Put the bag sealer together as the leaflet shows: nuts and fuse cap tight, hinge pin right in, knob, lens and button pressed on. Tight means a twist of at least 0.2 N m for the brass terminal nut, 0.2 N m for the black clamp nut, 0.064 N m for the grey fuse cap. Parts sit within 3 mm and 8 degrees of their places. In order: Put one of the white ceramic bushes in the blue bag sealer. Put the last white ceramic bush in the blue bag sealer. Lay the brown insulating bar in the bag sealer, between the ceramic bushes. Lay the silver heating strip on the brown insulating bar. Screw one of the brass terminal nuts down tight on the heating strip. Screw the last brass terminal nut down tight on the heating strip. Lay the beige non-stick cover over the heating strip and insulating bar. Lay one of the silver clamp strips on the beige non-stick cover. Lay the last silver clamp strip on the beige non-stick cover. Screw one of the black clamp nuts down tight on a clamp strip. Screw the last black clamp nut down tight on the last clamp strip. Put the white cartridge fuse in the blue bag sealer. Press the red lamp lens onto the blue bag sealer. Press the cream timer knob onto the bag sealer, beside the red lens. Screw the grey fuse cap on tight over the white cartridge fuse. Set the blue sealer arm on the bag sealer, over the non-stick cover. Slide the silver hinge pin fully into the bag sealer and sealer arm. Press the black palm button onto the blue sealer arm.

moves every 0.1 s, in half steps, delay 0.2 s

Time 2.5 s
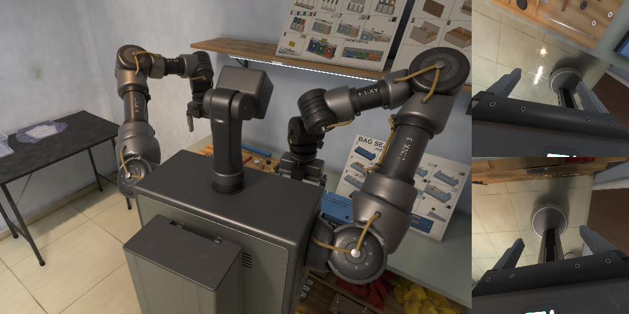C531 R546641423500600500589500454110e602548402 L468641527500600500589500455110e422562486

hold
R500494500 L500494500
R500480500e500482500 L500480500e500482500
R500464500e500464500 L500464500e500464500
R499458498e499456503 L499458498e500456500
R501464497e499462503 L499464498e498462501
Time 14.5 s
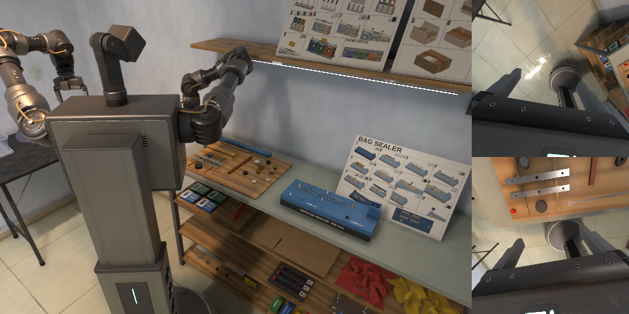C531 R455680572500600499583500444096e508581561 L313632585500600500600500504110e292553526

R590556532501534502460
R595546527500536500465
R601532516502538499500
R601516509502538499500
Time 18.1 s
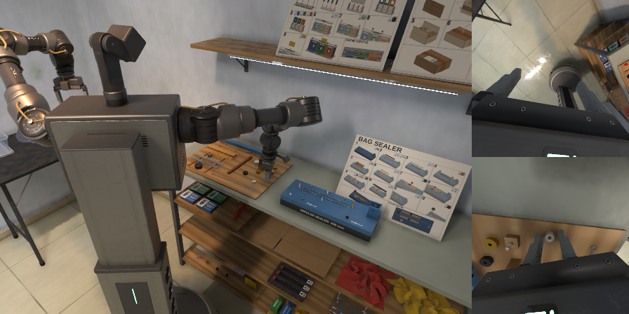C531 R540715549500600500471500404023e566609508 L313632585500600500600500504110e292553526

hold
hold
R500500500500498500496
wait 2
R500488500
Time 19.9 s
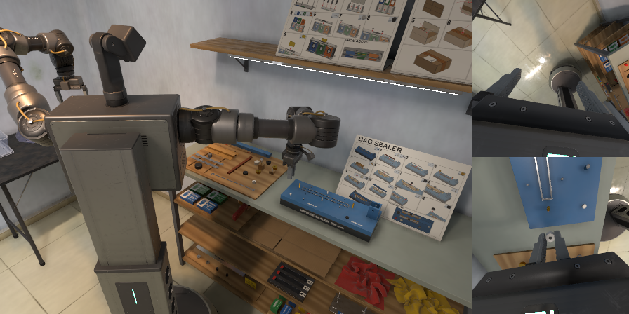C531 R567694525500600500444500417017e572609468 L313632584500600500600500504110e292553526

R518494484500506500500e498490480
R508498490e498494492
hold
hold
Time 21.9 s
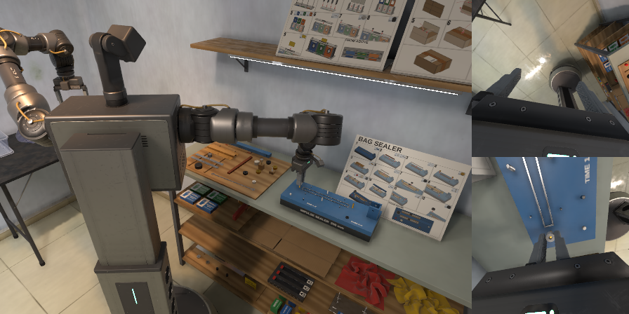C531 R572700521500600500439500421017e572606466 L313632585500600500600500504110e292553526

R500514500
hold
hold
hold
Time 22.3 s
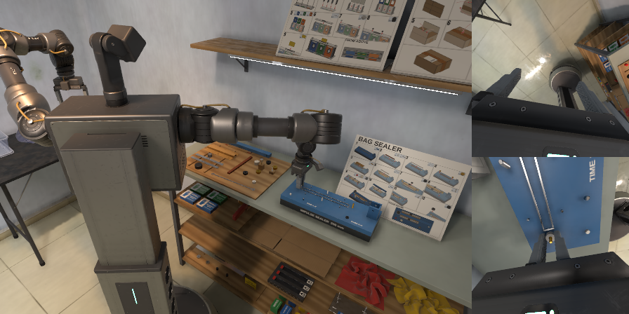C531 R572703521500600500439500421017e572606467 L313632585500600500600500504110e292553526

R500500500500500500510
R500500500500500500509
hold
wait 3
R500498500
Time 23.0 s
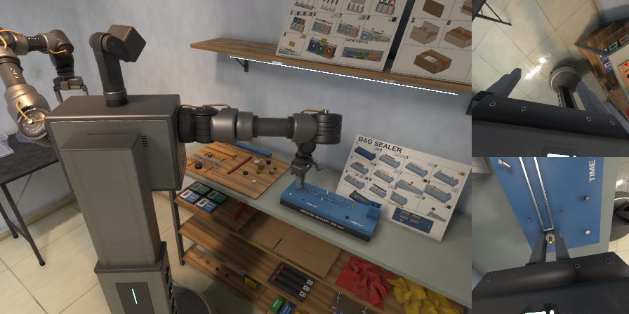C531 R572703521500600500439500421026e572606467 L313632585500600500600500504110e292553526

R500488500
R497474502500500500505
R480462510501504502500
R460460519504512502500
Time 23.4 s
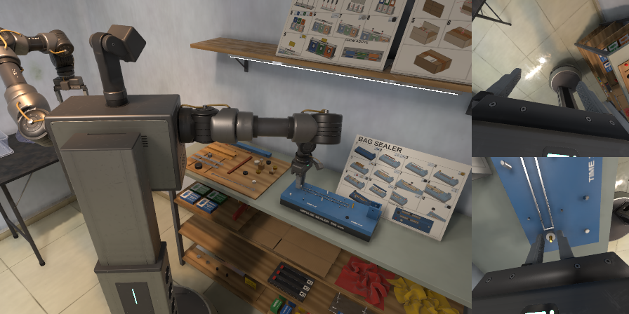C531 R572701521500600500439500421026e572606466 L313632585500600500600500504110e292553526

R437482531507520503500
R420506541508524505500
R410518545509524507500
R409520546510526508500
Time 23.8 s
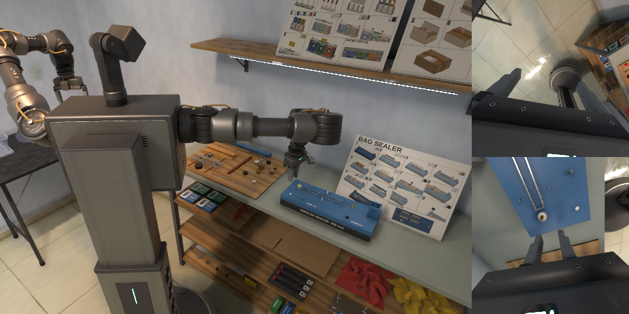C531 R557697529498600506428503431031e572606469 L313632584500600500600500504110e292553526

R412522544510526508500
R415524544510526508500
R415524544508524509500
R418524542507524508500
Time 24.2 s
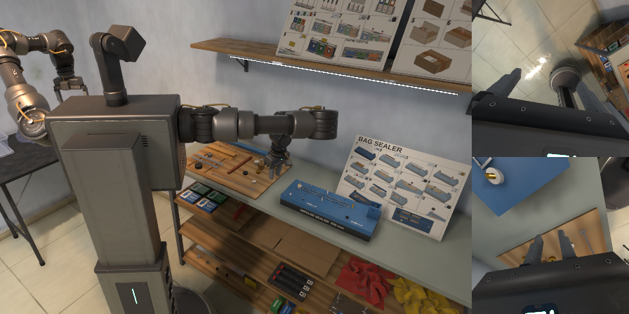C531 R540702537495599512417503444031e572608481 L313632585500600500600500504110e292553526

R430522535507520508500
R444518527506516506500
R464512517503510505500
R480508510502506503500
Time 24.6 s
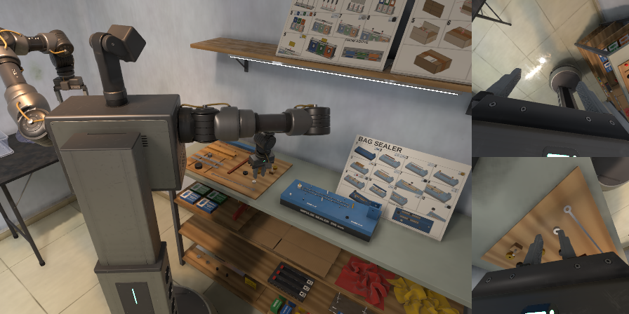C531 R525706545492598518409500458031e570612494 L313632585500600500600500504110e292553526

R493504504
R498502501
hold
hold
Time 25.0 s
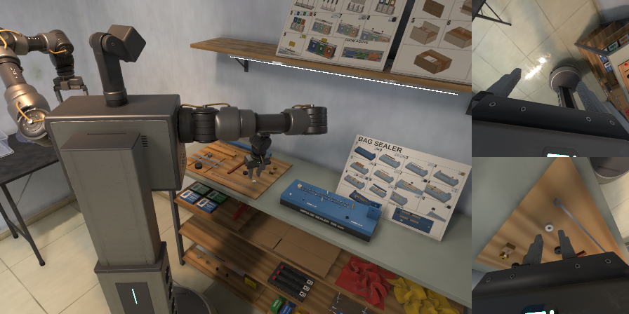C531 R523708546491598519408499460031e569613496 L313632585500600500600500504110e292553526

hold
R500508500
R500516500502498499500
R501526502e497502511
R501530502
R500524500
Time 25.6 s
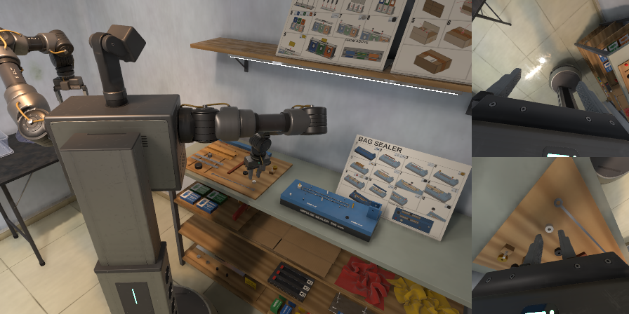C531 R523711546492598519409500459031e569613497 L313632584500600500600500504110e292553526

R499516498
hold
hold
R500500500500500500482
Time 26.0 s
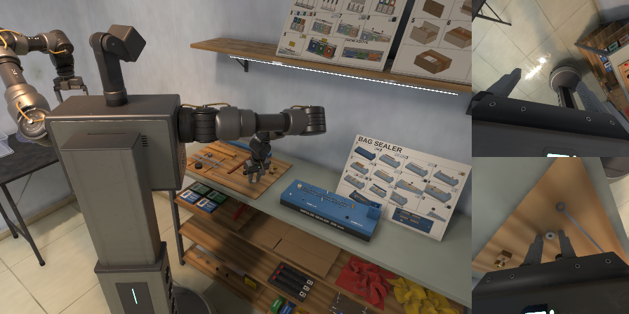C531 R523715546492598519409500459031e569614499 L313632585500600500600500504110e292553526

hold
hold
hold
hold
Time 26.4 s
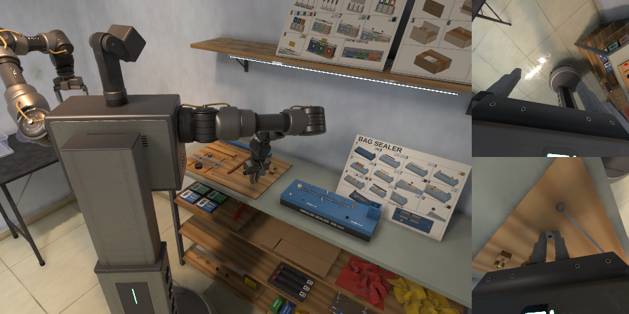C531 R523715547492598519409500459016e568614499 L313632585500600500600500504110e292553526

hold
R502484499
R509468495
R533458478
R559456462
R578458451
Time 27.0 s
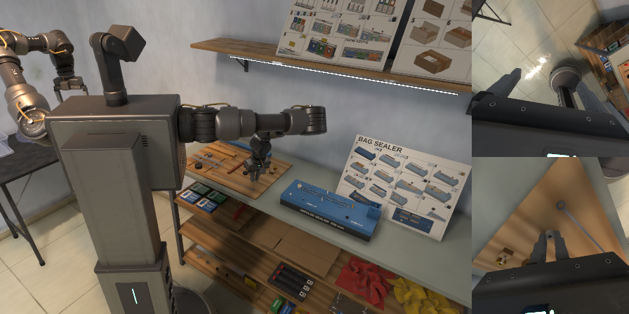C531 R524710546491598519409500459016e570612493 L313632585500600500600500504110e292553526

R588464445
R591470443
R590470444e497486399
R588470445
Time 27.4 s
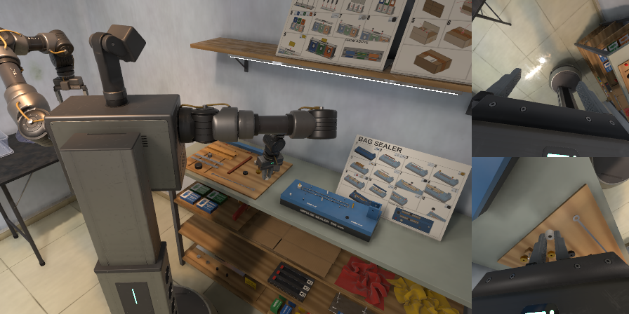C531 R541702535491598519409500459016e572606470 L313632584500600500600500504110e292553526

R590470444
R590474444
R591480443e485486441
R593490444499502498500e487492452
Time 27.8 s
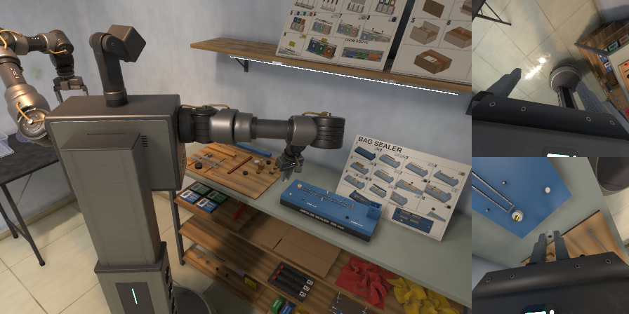C531 R560695523491598519409500459016e569603452 L313632585500600500600500504110e292553526

R594500443e490494464
R591504443e493492476
R595504440e496488489
R595504440e498492501
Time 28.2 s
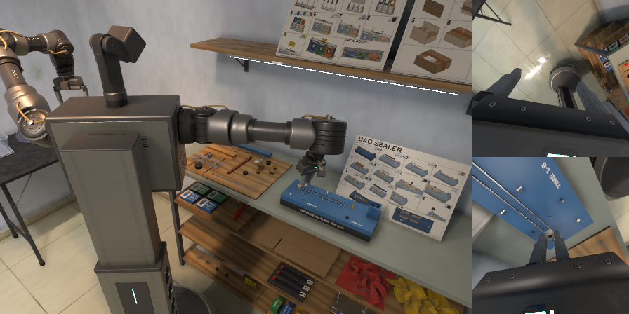C531 R580694510492598519408500460016e567601444 L313632585500600500600500504110e292553526

R594502443e502496511
R591504443e505498516
R590506444e508500525
R579506453
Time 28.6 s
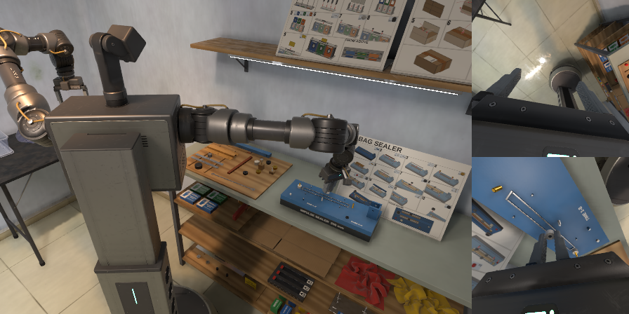C531 R601694498491598519408500460016e567600445 L313632584500600500600500504110e292553526

R567504460
R545504473
R526502485
R512500493
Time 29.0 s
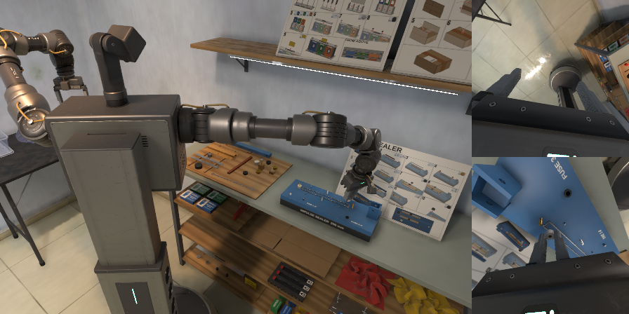C531 R617696487492598519408500460016e569600452 L313632585500600500600500504110e292553526

hold
hold
hold
hold
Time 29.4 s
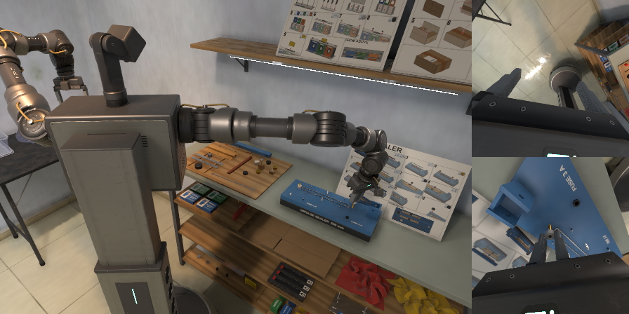C531 R619696486492598519408500460016e570601453 L313632585500600500600500504110e292553526

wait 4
R500502500
R498506501
R498508501
R500512500
R500516500
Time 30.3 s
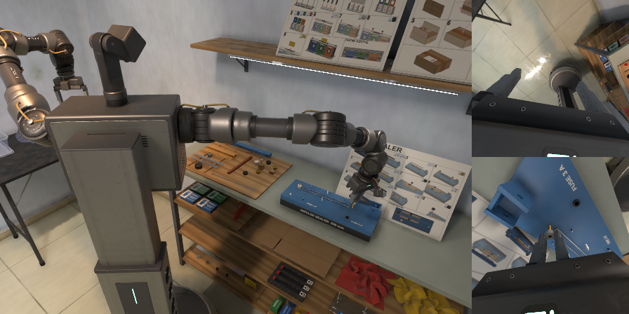C531 R619697487492598519408500460016e570601454 L313632585500600500600500504110e292553526

R500520500
R500522500
R500522500
R500514500
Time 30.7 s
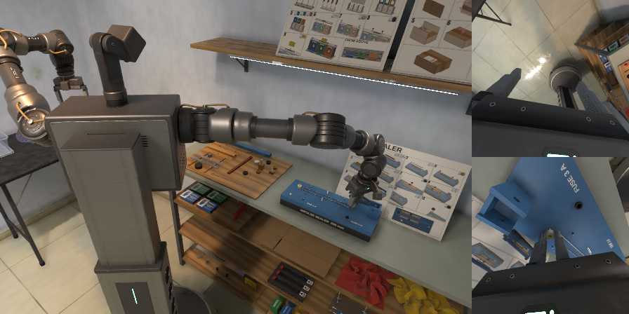C531 R619701487492598519408500460016e570603455 L313632585500600500600500504110e292553526

hold
hold
hold
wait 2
R499500498
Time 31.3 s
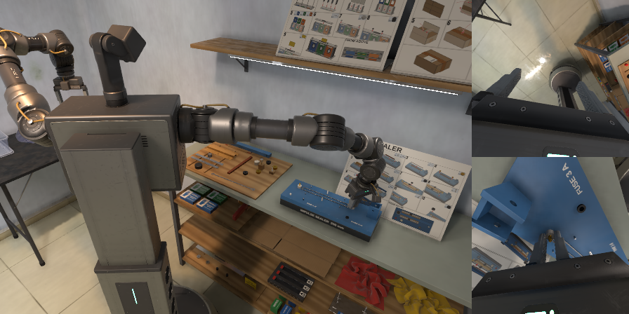C531 R619703486492598519408500460016e570604455 L313632585500600500600500504110e292553526

hold
hold
R500500500
hold
R500500500500500500510
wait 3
R500498500
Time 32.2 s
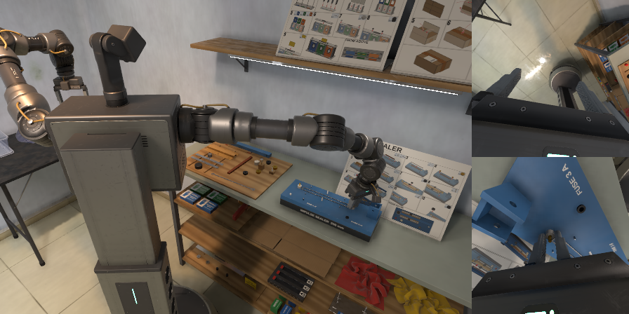C531 R619703486492598519408500460026e570604455 L313632585500600500600500504110e292553526

R500484500
R493470504498502501500
R473462525498508501500
R451464551497514502500e493492474
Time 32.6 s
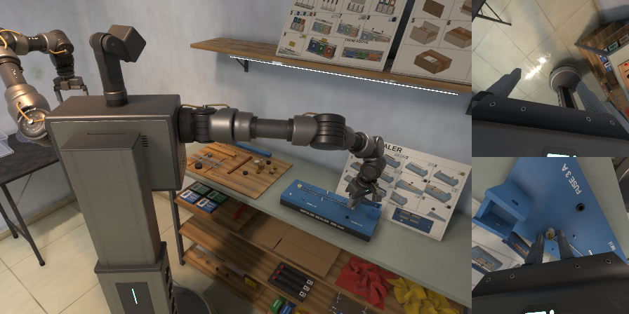C531 R618700487492598519408500460026e570602454 L313632585500600500600500504110e293553526

R434476568495520503500
R426492579495522503500
R424500583495522503500
R424502583495522503500
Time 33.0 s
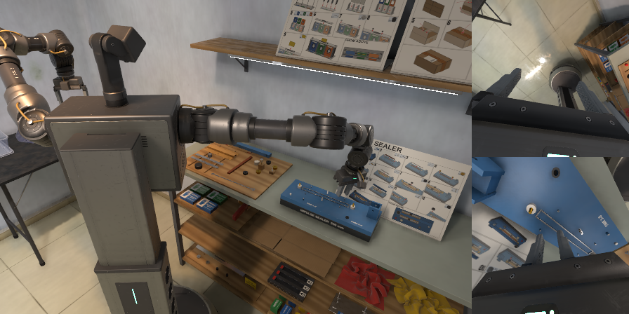C531 R603695503493598516403497475026e569601450 L313632584500600500600500504110e293553526

R423502581495522503500
R423502581495522503500
R422502580494522501500
R423502581494522501500
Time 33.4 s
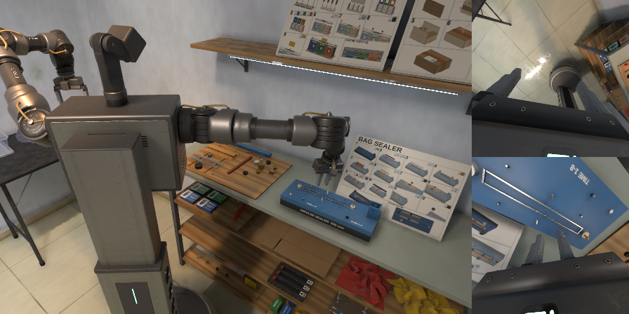C531 R589695518494599514401495490026e570603457 L313632584500600500600500504110e293553526

R423502581497524502500
R425502580497524502500
R425502580496522500500
R423502581494522501500
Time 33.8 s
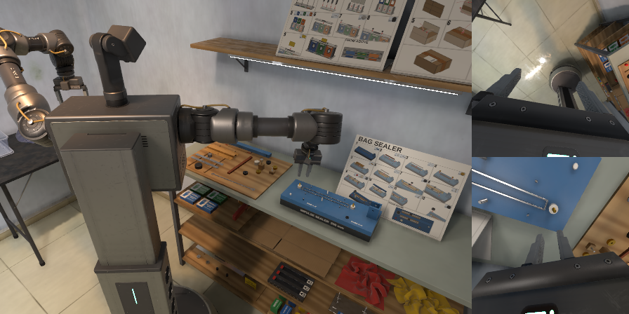C531 R573696535495599511400495507026e572606471 L313632585500600500600500504110e293553526

R421502582494524501500
R423502581496524500500
R422502580496522500500e480506603
R425502580496522500500e472504605
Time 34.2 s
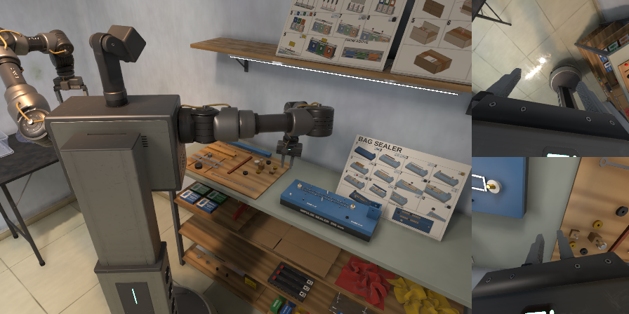C531 R556696553497600507403495524026e570609492 L313632585500600500600500504110e293553526

R425500580495522499500e464504603
R422502580495524499500e457510603
R423502581496524500500e450498603
R423504581497522499500e443490602
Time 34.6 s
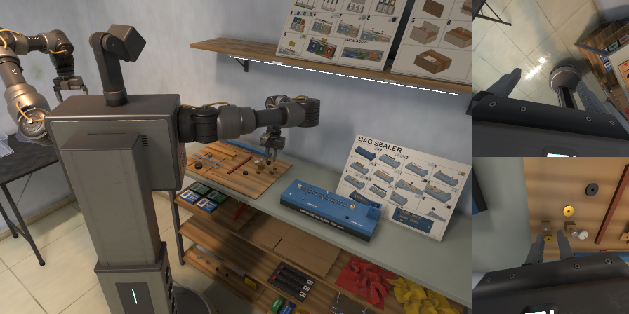C531 R540697570498600504409497541026e563610515 L313632585500600500600500504110e292553526

R425514578496520498500e434492600
R429526573496520498500e429500592
R442532563497518499500
R454534548497514499500
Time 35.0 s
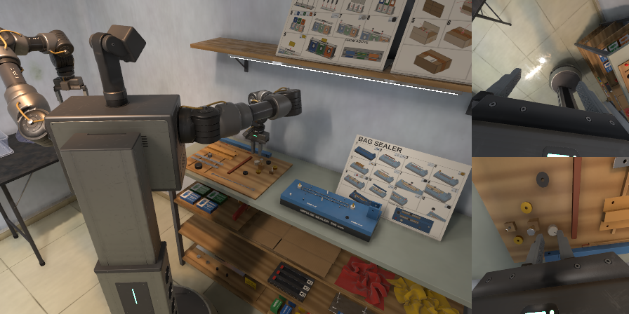C531 R524700587499600501417499555026e549609536 L313632584500600500600500504110e293553526

R469530530500510500500
R480518521502506499500
hold
R497500502500500500500
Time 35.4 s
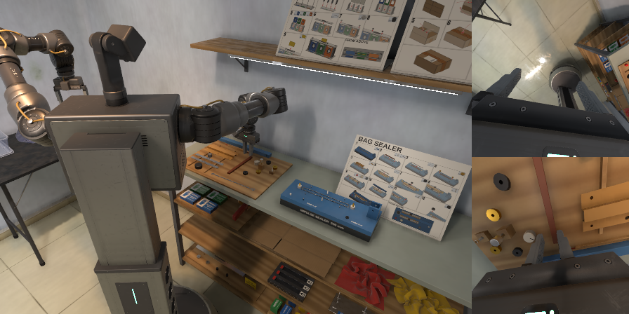C531 R516706595500600500421500562026e540613545 L313632585500600500600500504110e292553526

hold
R500500500
hold
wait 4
R502508499
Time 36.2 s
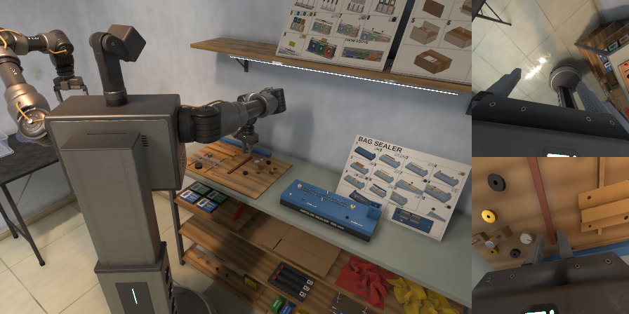C531 R516706596500600500421500562026e539613546 L313632585500600500600500504110e292553526

R502520499
R501532502
R501538502
R500530500
R499520498
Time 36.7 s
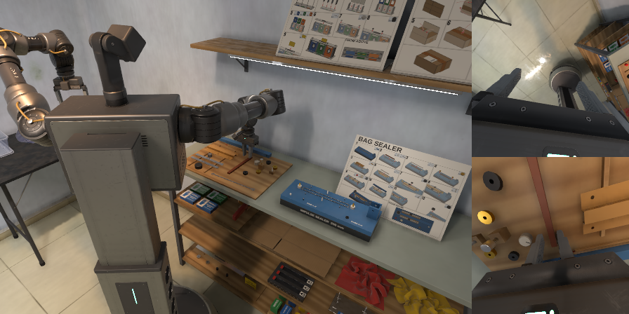C531 R516711596500600500421500562026e538616546 L313632585500600500600500504110e292553526

hold
hold
R500500500500500500483
hold
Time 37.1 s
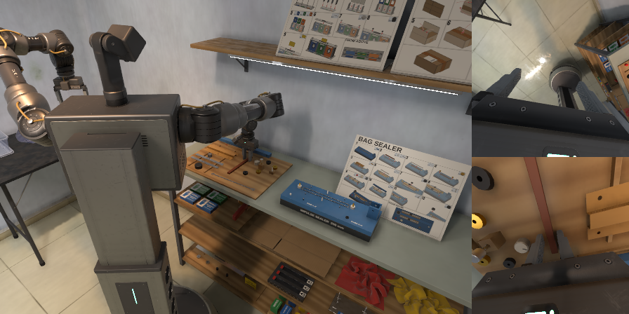C531 R516715596500600500421500562026e538618546 L313632585500600500600500504110e292553526

hold
hold
hold
hold
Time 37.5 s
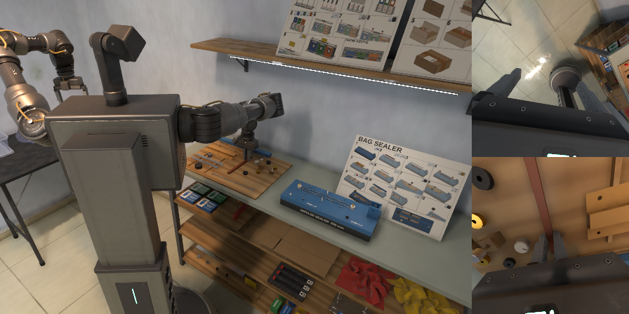C531 R516715596500600500421500562013e538618546 L313632585500600500600500504110e292553526

R502484499500502500500
R508466493500504500500
R522448475500510500500
R539436453500520500500
R555434436500526500500e566460435
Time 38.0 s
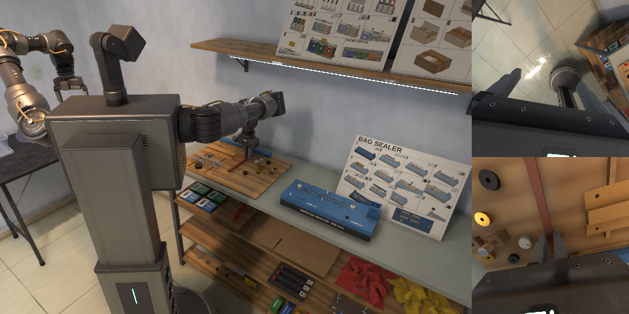C531 R518709594500600500424500565013e541615543 L313632585500600500600500504110e292553526

R564440429500530500500e565450430
R570460423498534501500e561452423
R573478419498536501500e554474416
R573492416498536501500e555496409
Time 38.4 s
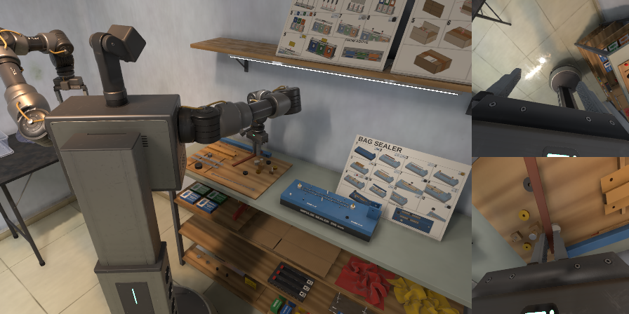C531 R531697579500600501440499580013e555605528 L313632584500600500600500504110e292553526

R575496415498536501500
R578496416500536500500
R576496417500536500500
R573496416500536500500
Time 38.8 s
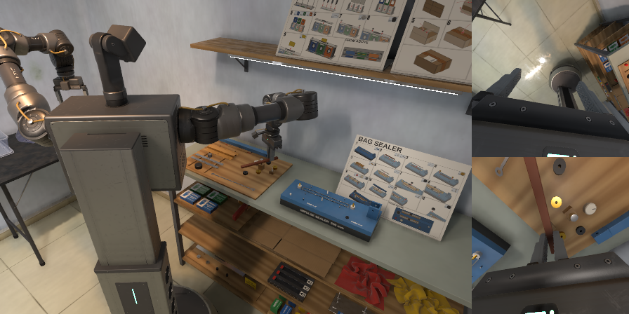C531 R550695559500600501467499594013e566605507 L313632585500600500600500504110e292553526

R573496416500536500500
R574496418500536500500
R576496417497536499500
R578496416497536499500
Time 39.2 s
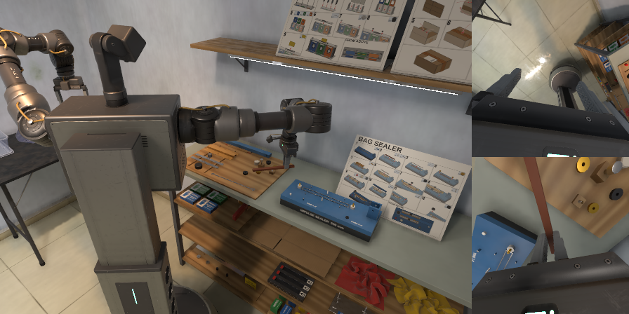C531 R563694543500600501490499599013e571607486 L313632585500600500600500504110e292553526

R575498415500536500500
R573498416500538500500e499492421
R573498416500536500500e496476435 Le500500500
R576498417499536498500e492466444
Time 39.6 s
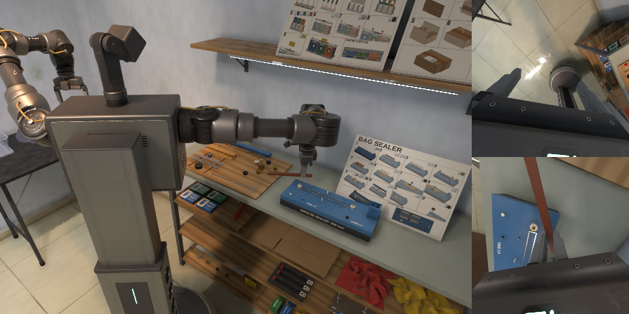C531 R580694525499600500518500598013e572608468 L313632585500600500600500504110e292553526

R576500417499536498500e493462453
R576502417500536500500e492466460
R573504419500536500500
R564512429500532500500
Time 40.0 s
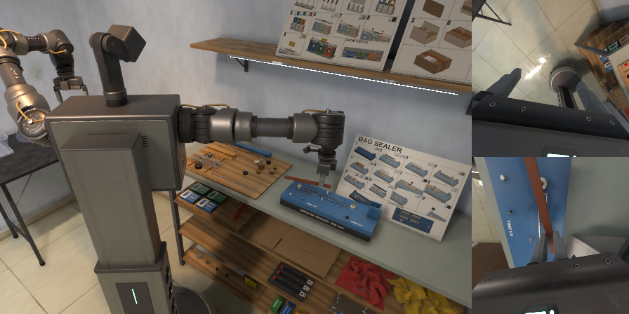C531 R596694507500600500543500590013e570601457 L313632585500600500600500504110e292553526

R549518445500524500500
R530522465499514498500
R512520486499506498500
R502512496
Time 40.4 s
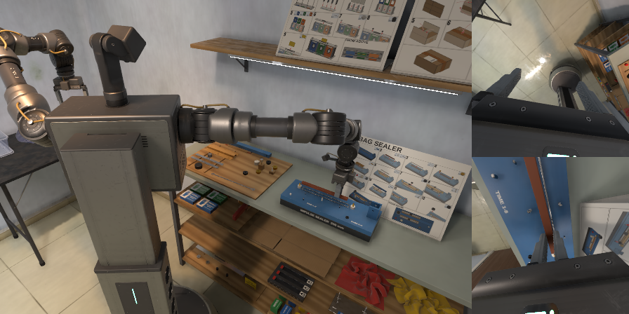C531 R607698495500600500559500581013e570600455 L313632584500600500600500504110e292553526

hold
hold
hold
hold
hold
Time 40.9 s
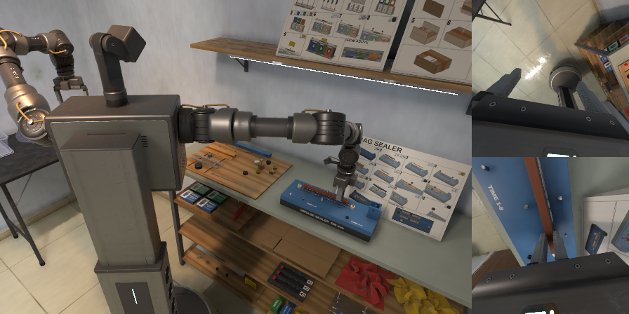C531 R608699494500600500560500580013e570601455 L313632585500600500600500504110e292553526

hold
hold
R500500500
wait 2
R499506503
R499514503
R500516500
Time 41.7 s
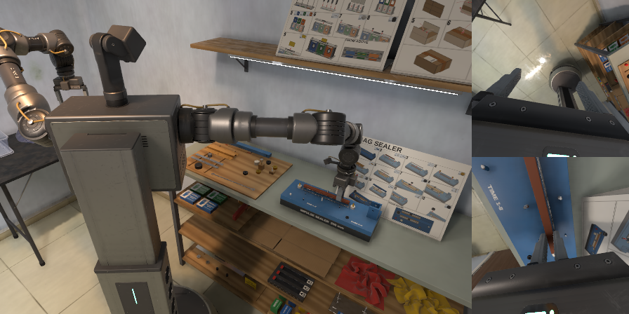C531 R608700494500600500560500580013e570601455 L313632585500600500600500504110e293553526

R500514500
R500510500
R498508501
hold
